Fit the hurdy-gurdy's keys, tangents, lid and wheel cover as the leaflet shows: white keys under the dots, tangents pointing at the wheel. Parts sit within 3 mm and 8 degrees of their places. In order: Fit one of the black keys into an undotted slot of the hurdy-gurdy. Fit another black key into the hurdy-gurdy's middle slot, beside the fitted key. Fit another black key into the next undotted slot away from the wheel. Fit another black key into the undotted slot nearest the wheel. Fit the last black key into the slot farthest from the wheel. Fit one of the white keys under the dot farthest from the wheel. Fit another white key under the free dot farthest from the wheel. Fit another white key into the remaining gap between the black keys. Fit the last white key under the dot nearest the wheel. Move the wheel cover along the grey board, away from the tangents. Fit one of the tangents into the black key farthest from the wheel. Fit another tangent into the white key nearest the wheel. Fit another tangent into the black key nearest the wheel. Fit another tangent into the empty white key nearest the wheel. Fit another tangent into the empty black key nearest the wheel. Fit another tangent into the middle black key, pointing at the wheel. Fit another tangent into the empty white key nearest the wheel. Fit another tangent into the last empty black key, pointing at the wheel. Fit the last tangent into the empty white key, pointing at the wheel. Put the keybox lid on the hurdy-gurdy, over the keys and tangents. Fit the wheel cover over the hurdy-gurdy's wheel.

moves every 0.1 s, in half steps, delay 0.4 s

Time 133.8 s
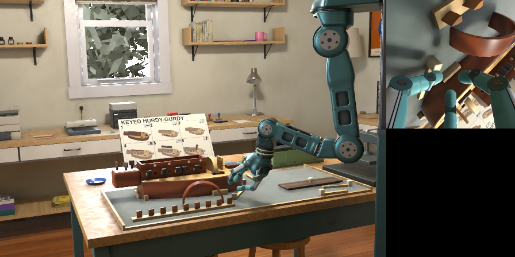C508 R535609642436566540442425531028t500477653i519511652m481511652e620573595

R498498494548456463500
R498498494545456461500
R498498494542454458500
R498498494541454456500
R497498493539452455500
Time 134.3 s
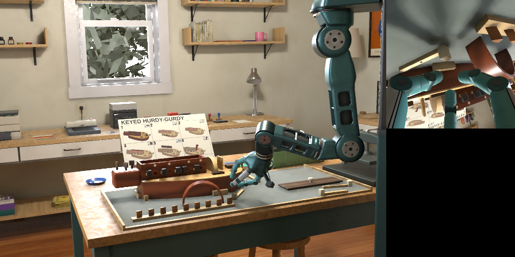C508 R535608641438565543422447468028t500477653i519511652m481511652e620573599

R499498492534452455500
R499500492525456454500
R497504493515464454500
R496506495501478457500
R497508497491490459500
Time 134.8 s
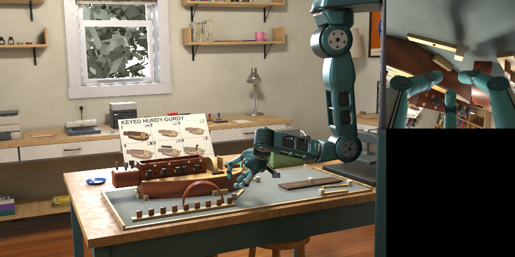C508 R535606641446572544435498424028t500477653i519511652m481511652e618573601

R495510498481498451500
R493512498476500443500
R493510498476500449500
R495508498481500462500
R499504496490500480500
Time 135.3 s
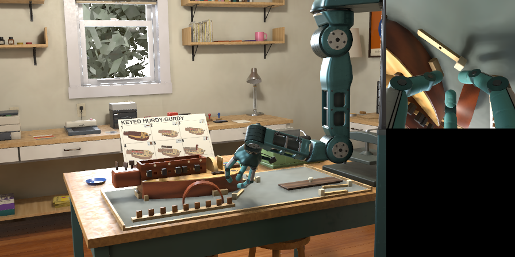C508 R535607641469588536459522411028t500477653i519511652m481511652e611574600

hold
hold
hold
R498506494504500511500t500501500
R496512495506502521500t500504498i496498498m504498498
